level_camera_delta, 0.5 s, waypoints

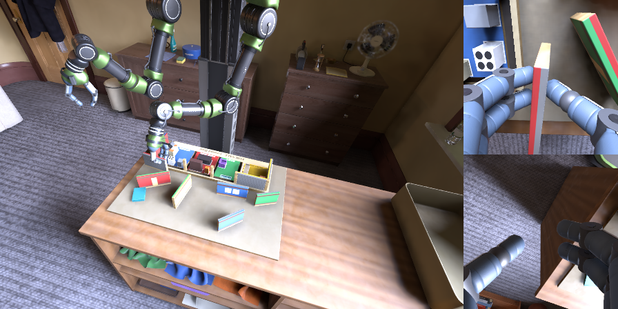R -601 522 849, 0 100 0, 95 0 31, 30, tips 0 -24 146, 12 23 146, -12 23 147. L -269 711 710, 3 100 6, -36 6 -93, 7, tips 0 12 145, 12 -13 146, -12 -12 147. Base. Camera 825, 6 68 73, 100 -8 0

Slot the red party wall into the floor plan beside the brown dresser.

R500500500500500500499t500500500i500500500m500500500 L533453499501498501493t500490496i500508497m500509496 B500500500
